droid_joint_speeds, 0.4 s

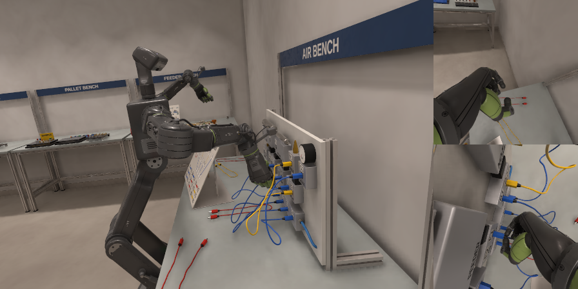R joints 69 85 -82 124 62 -69 168, 426 -371 160, 61 41 -67, -21 -74 -64, 0, tips 16 38 106, 19 57 107, 6 44 74, -10 40 66, -21 39 60. L joints 109 93 -74 119 -102 95 -61, 403 443 412, 57 -40 -72, -21 -92 34, 14, tips 17 -27 106, 18 -67 108, 6 -43 74, -9 -41 66, -22 -39 60. Torso joints 460. Base. Camera 51 -1209 554, 20 95 -25, 97 -23 -11

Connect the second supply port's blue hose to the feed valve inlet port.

[-0.03, 0.09, -0.01, 0.13, -0.03, 0.01, 0.06, 1.00, 0.005, -0.001, 0.001, 0.000, 0.000, 0.000, 0.000, 0.000, 0.000, 0.000, 0.000, 0.000, 0.000, 0.000, 0.000, 0.00, 0.01, 0.00, 0.01, 0.00, 0.00, 0.00, 0.86, 0.000, 0.000, 0.000, 0.000, 0.000, 0.000, 0.000, 0.000, 0.000, 0.000, 0.000, 0.000, 0.000, 0.000, 0.000, 0.000, 0.001, 0.000, 0.003]
